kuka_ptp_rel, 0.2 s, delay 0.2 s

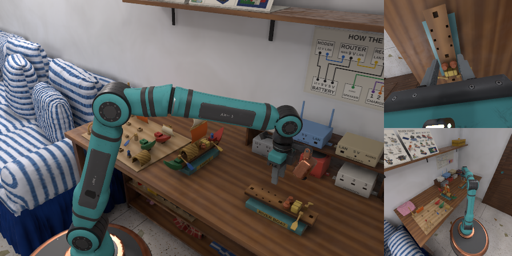R joints 49 13 87 0 79 38, 541 -555 930, 1 0 -100, 100 5 1, 41. Base. Camera -299 -938 1609, 63 61 -48, 69 -73 -1

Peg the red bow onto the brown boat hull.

PTP_REL {A1 -2.51, A2 -2.67, A3 0.72, A4 -0.02, A5 1.95, A6 2.53}
GRIP(39.9)
